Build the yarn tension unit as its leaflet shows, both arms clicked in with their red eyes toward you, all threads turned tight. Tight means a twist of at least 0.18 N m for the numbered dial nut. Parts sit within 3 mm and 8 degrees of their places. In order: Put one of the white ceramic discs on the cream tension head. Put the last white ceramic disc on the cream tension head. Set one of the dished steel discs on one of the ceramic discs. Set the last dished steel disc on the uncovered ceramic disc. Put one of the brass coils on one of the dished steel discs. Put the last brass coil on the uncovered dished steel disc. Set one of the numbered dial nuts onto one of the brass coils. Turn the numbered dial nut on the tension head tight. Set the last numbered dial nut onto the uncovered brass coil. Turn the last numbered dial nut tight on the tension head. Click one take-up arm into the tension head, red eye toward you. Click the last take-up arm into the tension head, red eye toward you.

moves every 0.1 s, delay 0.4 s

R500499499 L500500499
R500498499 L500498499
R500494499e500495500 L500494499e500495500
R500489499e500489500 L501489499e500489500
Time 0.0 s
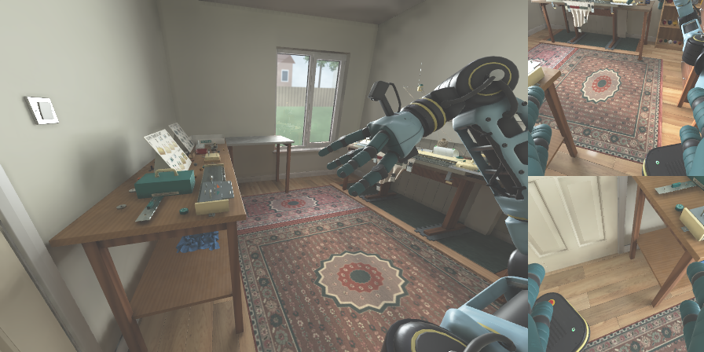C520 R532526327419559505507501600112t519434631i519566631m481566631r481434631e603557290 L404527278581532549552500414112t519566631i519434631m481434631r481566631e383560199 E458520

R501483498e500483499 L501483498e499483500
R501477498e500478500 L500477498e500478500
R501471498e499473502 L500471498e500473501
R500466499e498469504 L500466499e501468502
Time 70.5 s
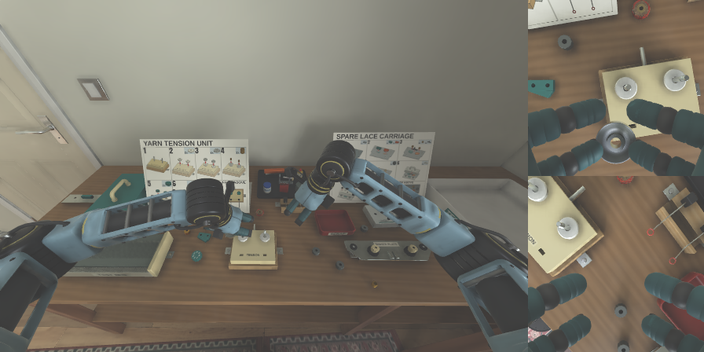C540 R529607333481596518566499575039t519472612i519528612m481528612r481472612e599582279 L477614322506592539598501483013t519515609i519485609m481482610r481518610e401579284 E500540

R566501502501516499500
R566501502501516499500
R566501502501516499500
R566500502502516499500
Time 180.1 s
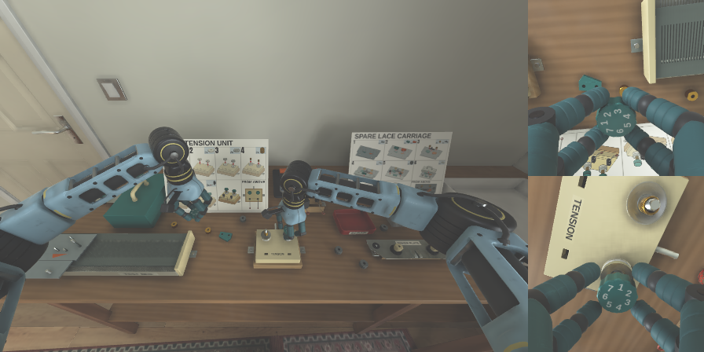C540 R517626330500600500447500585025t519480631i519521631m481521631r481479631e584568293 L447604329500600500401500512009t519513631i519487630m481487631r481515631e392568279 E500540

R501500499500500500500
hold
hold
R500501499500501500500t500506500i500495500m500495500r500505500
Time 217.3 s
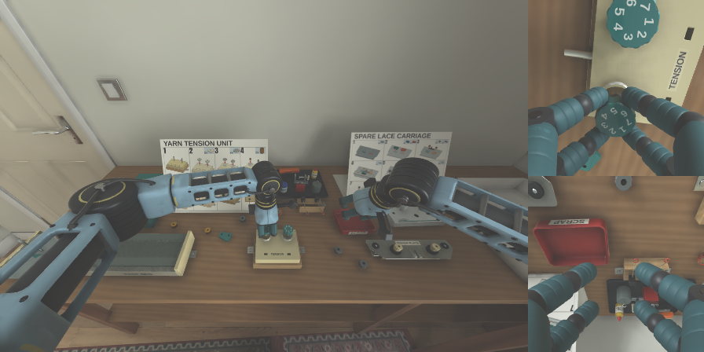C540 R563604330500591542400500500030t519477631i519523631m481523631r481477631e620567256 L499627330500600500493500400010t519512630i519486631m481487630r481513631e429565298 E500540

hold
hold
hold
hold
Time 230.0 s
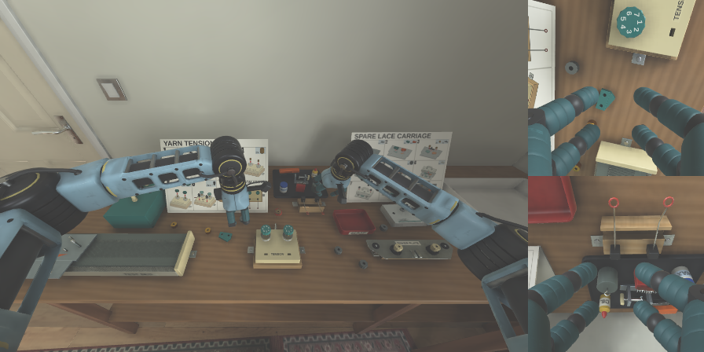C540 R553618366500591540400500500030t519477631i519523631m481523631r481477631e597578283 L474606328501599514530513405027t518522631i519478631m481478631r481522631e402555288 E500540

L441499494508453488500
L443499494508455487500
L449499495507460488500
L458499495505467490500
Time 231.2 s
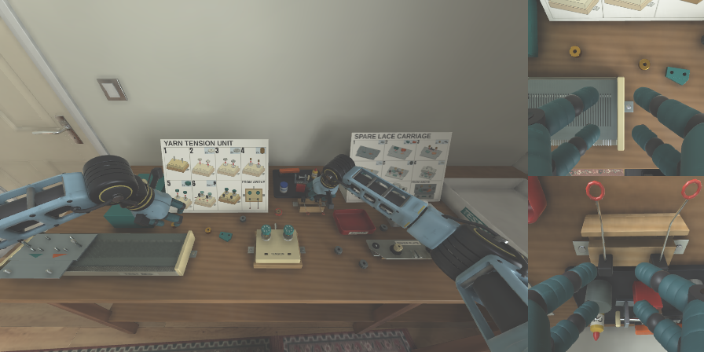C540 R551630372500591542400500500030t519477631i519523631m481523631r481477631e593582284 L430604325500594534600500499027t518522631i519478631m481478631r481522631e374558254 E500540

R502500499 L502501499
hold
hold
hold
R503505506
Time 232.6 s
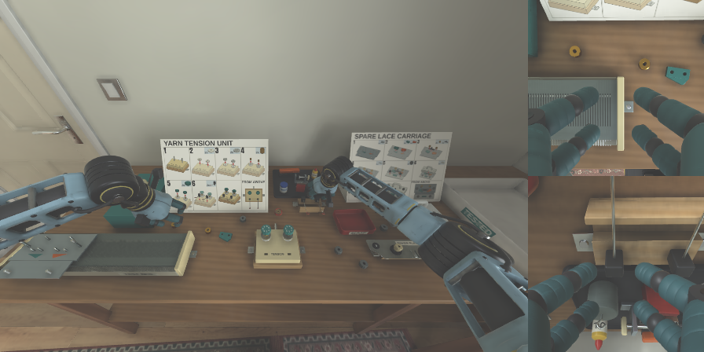C540 R554636379500591542400500500030t519477631i519523631m481523631r481477631e587583287 L431604325500594534600501499027t518522631i519478631m481478631r481522631e374558254 E500540

Rt500506500i500495500m500495500r500504500
hold
Rt500506500i500495500m500495500r500504500
Rt500506500i500495500m500495500r500504500
Rt500506500i500495500m500495500r500504500
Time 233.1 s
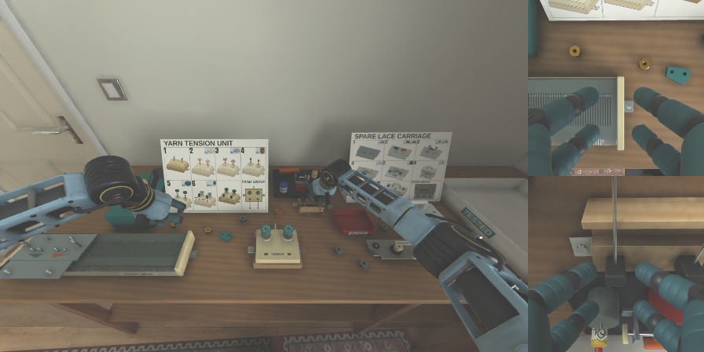C540 R554638380500591542400500500030t519477631i519523631m481523631r481477631e587584287 L431604325500594534600501499027t518522631i519478631m481478631r481522631e374558254 E500540

Rt500506500i500495500m500495500r500504500
Rt500501499i500499499m500495500r500504500
Ri500500499m500495500r500504500
Rm500495500r500504500
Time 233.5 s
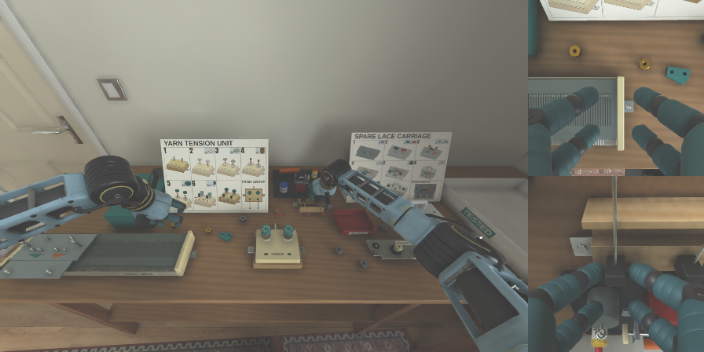C540 R554638380500591542400500500014t519486632i519517631m481516631r481483631e587584287 L431604325500594534600501499027t518522631i519478631m481478631r481522631e374558254 E500540

Ri500499500m500495500r500504500
Rm500495500r500504500
Rt499500500i500499500m500495500r500504500
Rr500504500
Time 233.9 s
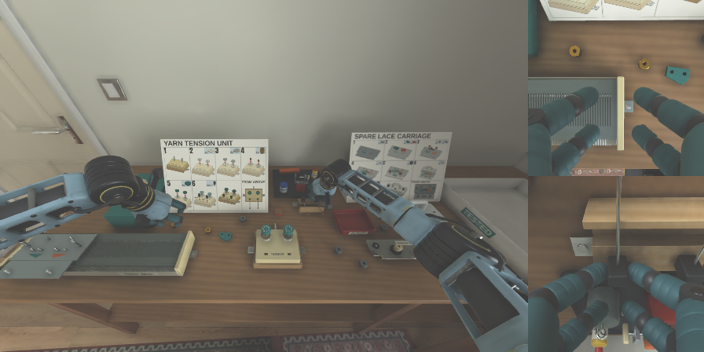C540 R554638380500591542400500500015t519487631i519517631m481511631r481487631e587584287 L431604325500594534600501499027t518522631i519478631m481478631r481522631e374558254 E500540

Rr500504500
Rr500505500
Rt500510496i500482493m500483491r500515492
Rt501521489i500467482m500468478r500530480
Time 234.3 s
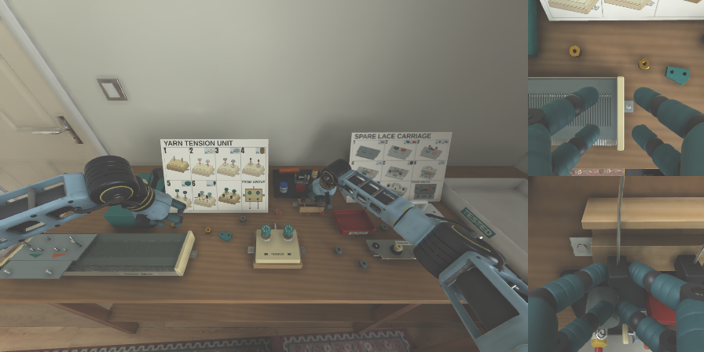C540 R554638380500591542400500500015t518486631i519517631m481506631r481491631e587584287 L431604325500594534600501499027t518522631i519478631m481478631r481522631e374558254 E500540

Rt501529482i500458470m500460464r500539466
Rt500528483m500461465r500538468
hold
hold
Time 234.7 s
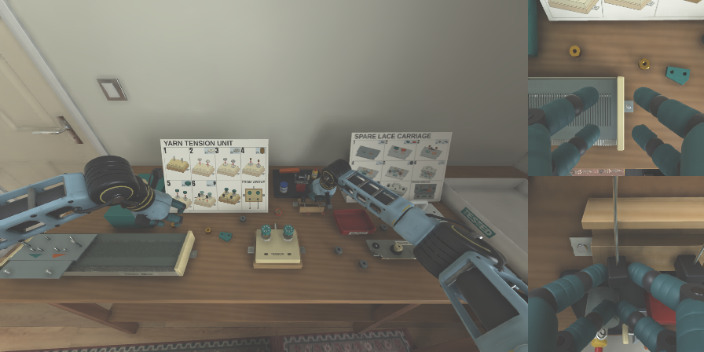C540 R554638380500591542400500500010t518488630i519514631m481504631r481494631e587584287 L431604325500594534600501499027t518522631i519478631m481478631r481522631e374558254 E500540

R501490499
R501477499
R500460499
R499449499
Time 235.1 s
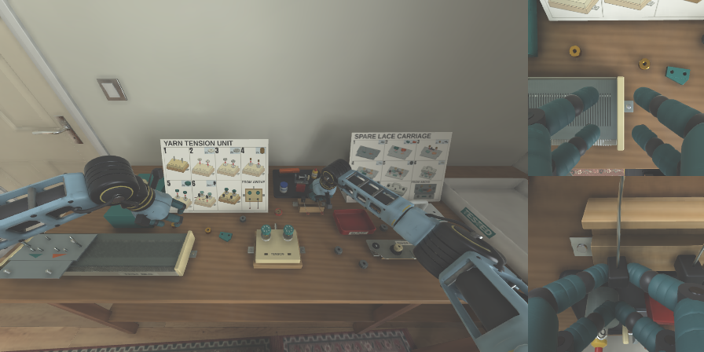C540 R554638380500591542400500500009t518489629i519514631m481504631r481494630e587584287 L431604325500594534600501499027t518522631i519478631m481478631r481522631e374558254 E500540

R498441497e506474506
R496439493
R486445483
R476454472
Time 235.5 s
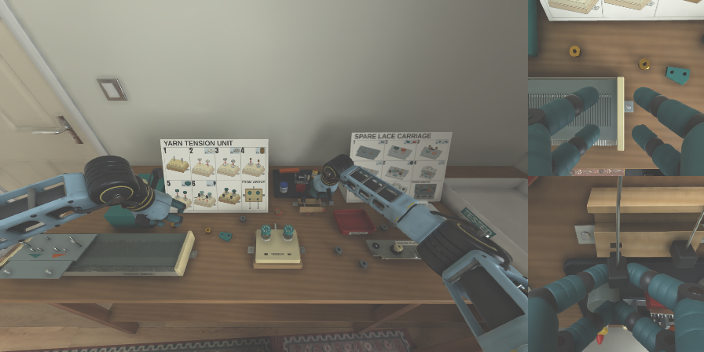C540 R554630380500590543400500500009t518489629i519514631m481504631r481494630e589580287 L431604325500594534600501499027t518522631i519478631m481478631r481522631e374558254 E500540

R466471461
R460485454499501500500
R457496451
R456500450
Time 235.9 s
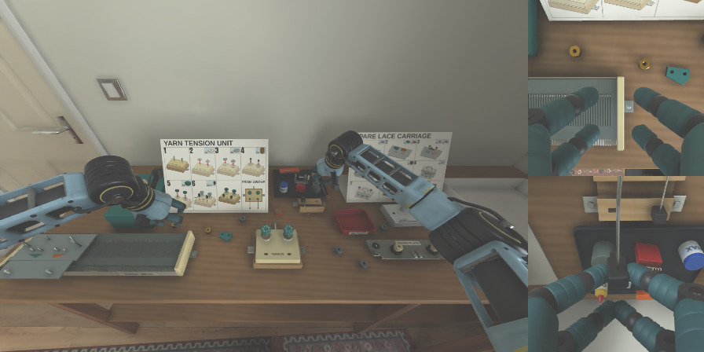C540 R552609377500590543400500500009t518489629i519514631m481504631r481494630e592573288 L431604325500594534600501499027t518522631i519478631m481478631r481522631e374558254 E500540

R456501449
R456501449
R456502449
R455502449
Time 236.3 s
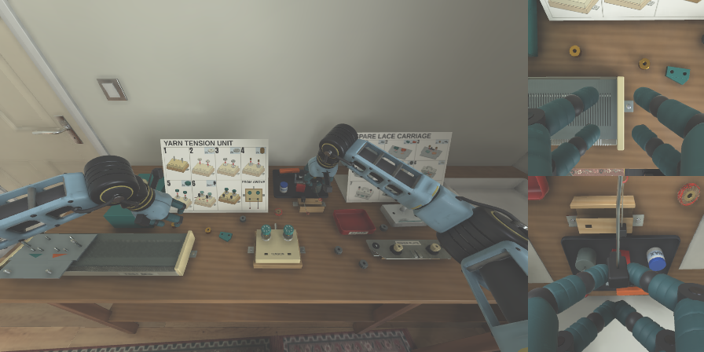C540 R536603360500590543400500500009t518489629i519514631m481504631r481494630e593573287 L431604325500594534600501499027t518522631i519478631m481478631r481522631e374558254 E500540

R455504449
R456507450
R459518453499501500500
R463530457e470520504
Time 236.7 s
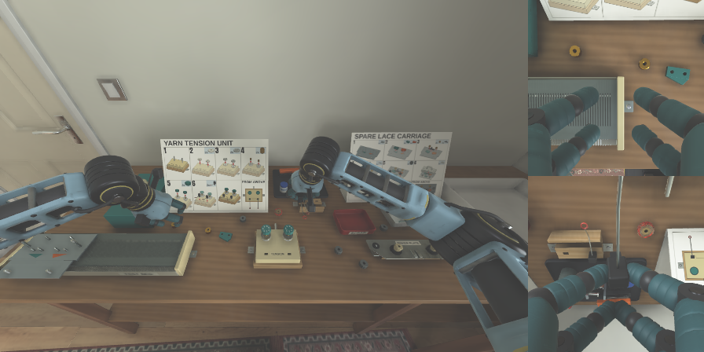C540 R523603345500590543400500501009t518489629i519514631m481504631r481494630e588576289 L431604325500594534600501499027t518522631i519478631m481478631r481522631e374558255 E500540

R470542465e474533495
R477549472e479540488
R484547480t500526485i500459470e485538485
R490539485e490529486
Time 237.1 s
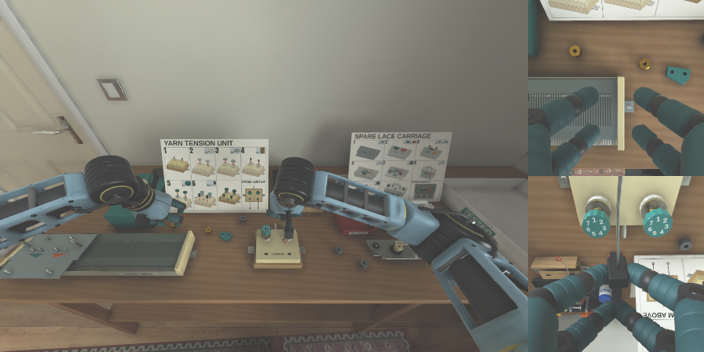C540 R508607328501590543400500501009t518489629i519514631m481504631r481494630e579580292 L431604325500594534600501499027t518522631i519478631m481478631r481522631e374558255 E500540

R495524491
R498512495
hold
hold
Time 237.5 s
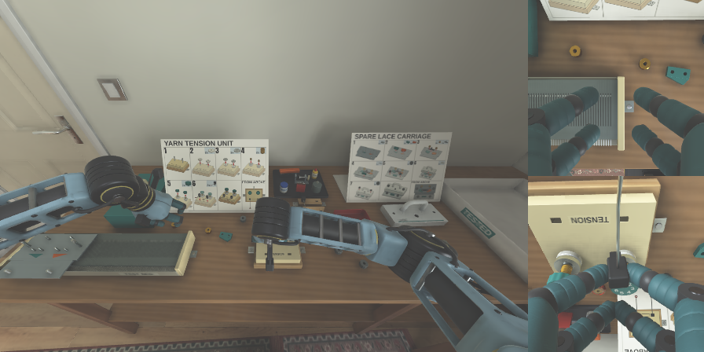C540 R500622319501591542400500502009t518489629i519514631m481504631r481494630e573593288 L431604325500594534600501499027t518522631i519478631m481478631r481522631e374558255 E500540

hold
hold
L501500499
hold
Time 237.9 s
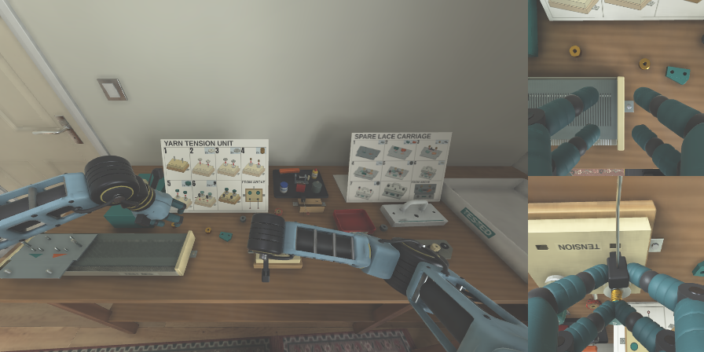C540 R499627318501591542400500501009t518489629i519514631m481504631r481494630e573595286 L431604325500594534600501499027t518522631i519478631m481478631r481522631e374558255 E500540

R502501500
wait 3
R500501499
R500503498
R500505498
R500507498
R500507499
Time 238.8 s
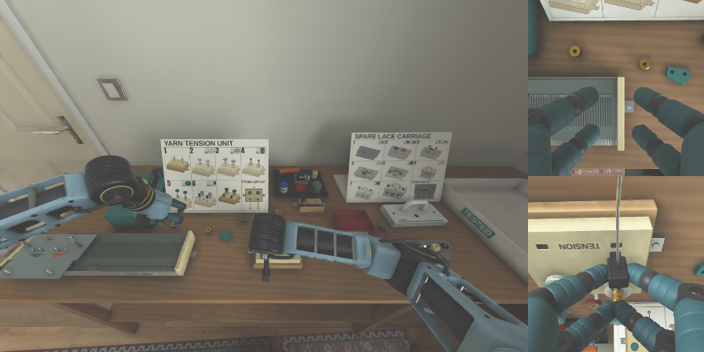C540 R499627318501591542400500501009t518489629i519514631m481504631r481494630e573595286 L431604325500594534600501499027t518522631i519478631m481478631r481522631e374558255 E500540

R501506501
R501505502i500459469
R501505503
R501505502
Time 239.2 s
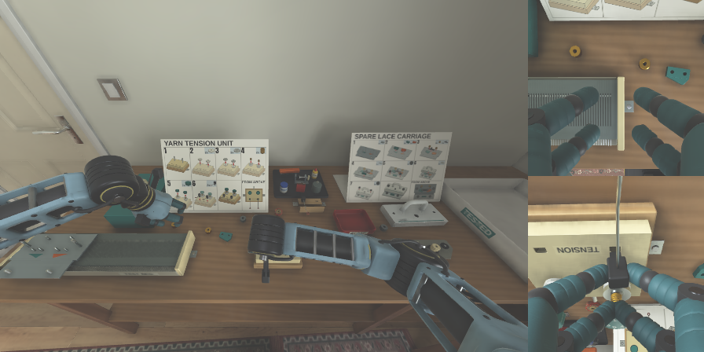C540 R499628318501591542400500501009t518489629i519514631m481504631r481494630e573596286 L431604325500594534600501499027t518522631i519478631m481478631r481522631e374558255 E500540

R501506500
R501506499
R501507499
R501507500
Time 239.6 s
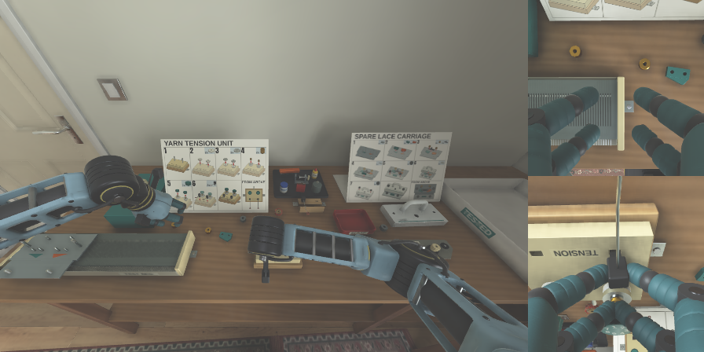C540 R499630319501591542400500501009t518489629i519514631m481504631r481494630e573596286 L431604325500594534600501499027t518522631i519478631m481478631r481522631e374558255 E500540

R501507500
R500506500
R500507500
R500509500
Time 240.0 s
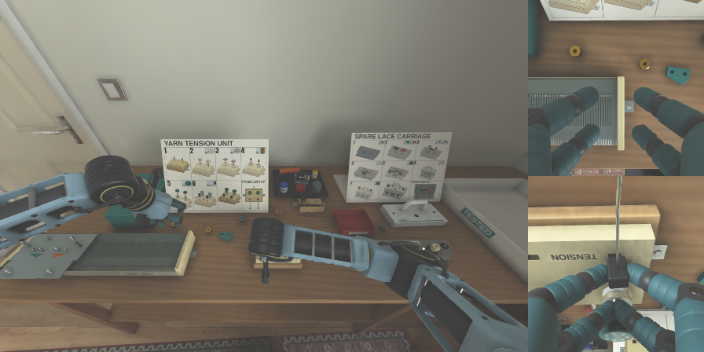C540 R499632319501591542400500501009t518489629i519514631m481504631r481494630e573597285 L431604325500594534600501499027t518522631i519478631m481478631r481522631e374558255 E500540

R500510500
R500512500
R500501500t501527484i500460471
hold
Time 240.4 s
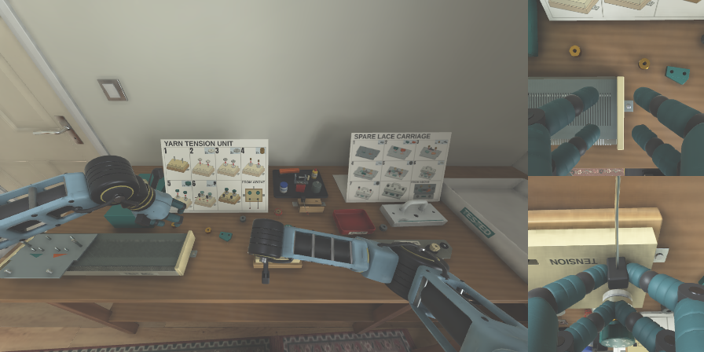C540 R499633319500591542400500501009t518489629i519514630m481504631r481494630e573597285 L431604325500594534600501499027t518522631i519478631m481478631r481522631e374558255 E500540

hold
R500502500
hold
hold
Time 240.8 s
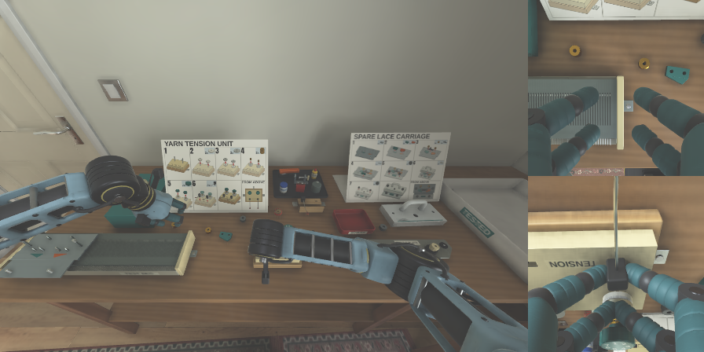C540 R499633319501591541400500501009t518488629i519513630m481504631r481494630e573597285 L431604325500594534600501499027t518522631i519478631m481478631r481522631e374558255 E500540

R500502500
R500500500501500500500
R500498500
hold
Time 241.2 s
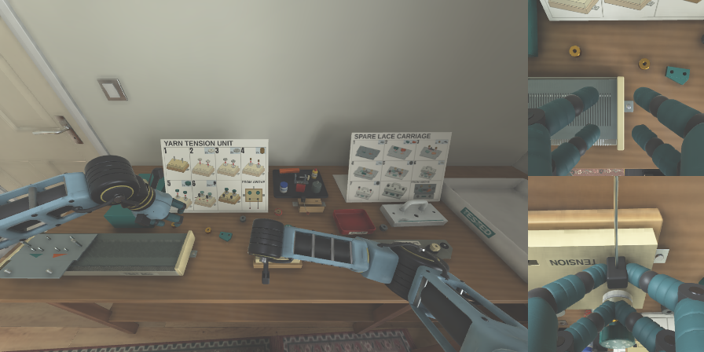C540 R499633319501591542400500501009t519488630i519513630m481504631r481494630e573597285 L431604325500594534600501499027t518522631i519478631m481478631r481522631e374558255 E500540

hold
hold
R501501499500500500500
hold
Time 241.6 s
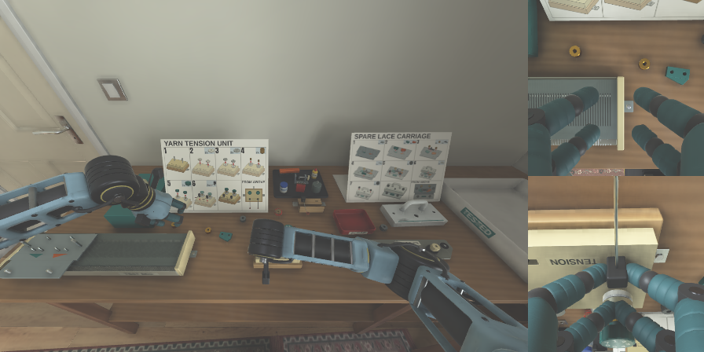C540 R499633319501591542400500501009t519488630i519513630m481504631r481494630e573597285 L431604325500594534600501499027t518522631i519478631m481478631r481522631e374558255 E500540

hold
hold
Rt500517491i501473485m500473482r500526483
Rt500503499i500495498m500495498r500505498
Rt500498500i500502500m500502500r500498500
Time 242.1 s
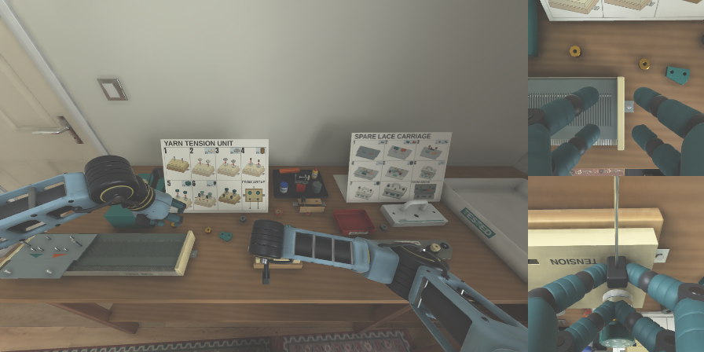C540 R499633319501591542400500501009t519488630i519513630m481504631r481494630e574597285 L431604325500594534600501499027t518522631i519478631m481478631r481522631e374558255 E500540

Rt500497500i500504500m500505500r500495500
Rt500493500i500508500m500512500r500488500
Rt500488501i500512501m500517500r500485500
Rt500492501i500507501
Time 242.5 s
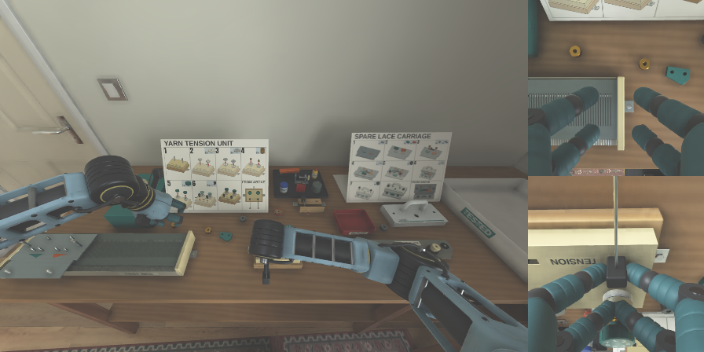C540 R499633319501591542400500501013t519486630i519515630m481505631r481493631e574597285 L431604325500594534600501499027t518522631i519478631m481478631r481522631e374558255 E500540

Rt500498501i500501501
Rt500501500
Rm500501500r500499500
hold
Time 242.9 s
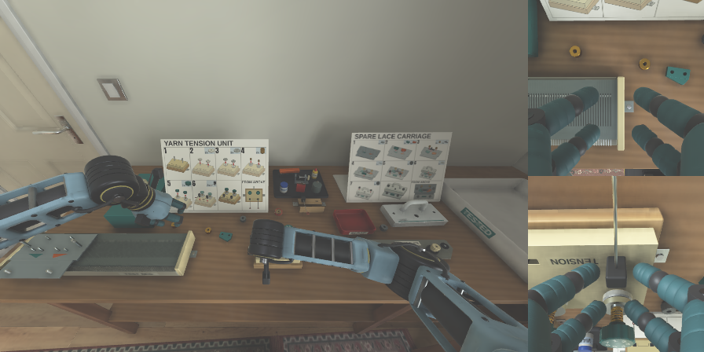C540 R499633319501591542400500501033t519476631i519525631m481520631r481479631e574597285 L431604325500594534600501499027t518522631i519478631m481478631r481522631e374558255 E500540

hold
R500489499
R500477500
R500462501
R503453503
R509449511
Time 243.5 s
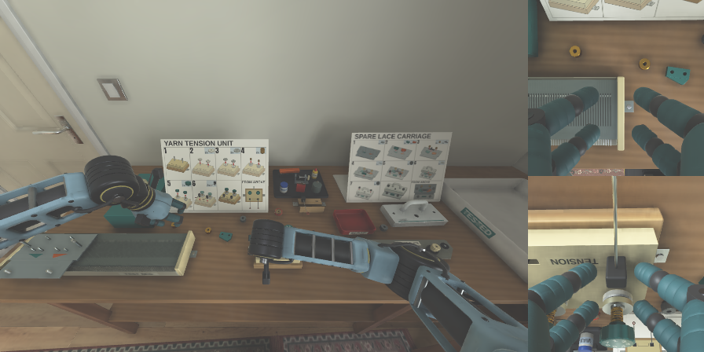C540 R499633319501591542400500501030t519477631i519523631m481523631r481477631e573597285 L431604325500594534600501499027t518522631i519478631m481478631r481522631e374558255 E500540

R516452520
R524465533
R531479542
R536490548
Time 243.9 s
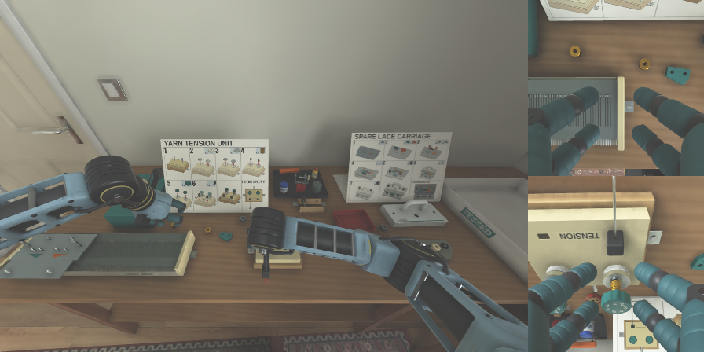C540 R500619319500591542400500501030t519477631i519523631m481523631r481477631e572592289 L431604325500594534600501499027t518522631i519478631m481478631r481522631e374558255 E500540

R537496550
R538499551
R537501550501500501500
R537503550
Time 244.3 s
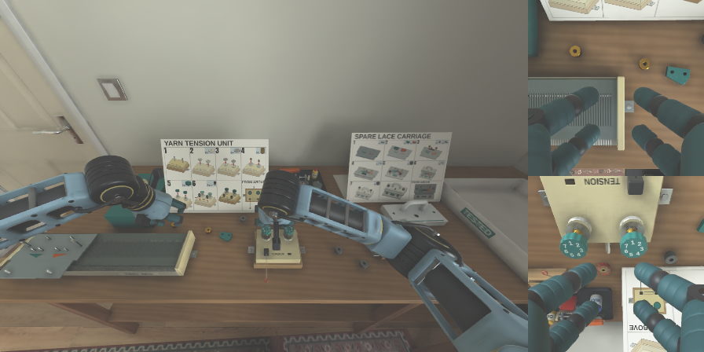C540 R508608331501591541400500501030t519477631i519523631m481523631r481477631e577586290 L431604325500594534600501499027t518522631i519478631m481478631r481522631e374558255 E500540

R537508549
R534518547
R531529542
R526540534
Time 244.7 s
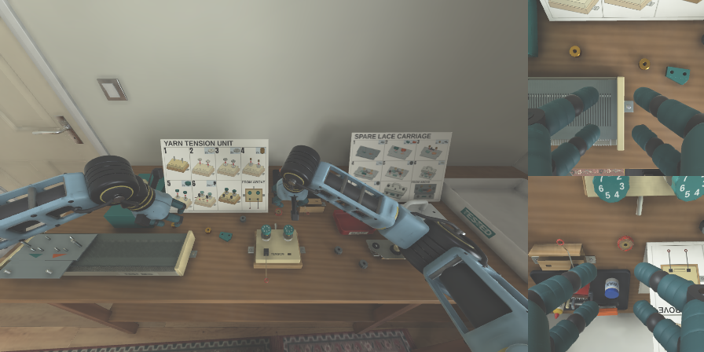C540 R520607349500591541400500501030t519477631i519523631m481523631r481477631e583583290 L431604325500594534600501499027t518522631i519478631m481478631r481522631e374558254 E500540

R521547526
R515545518
R510537512
R505524506
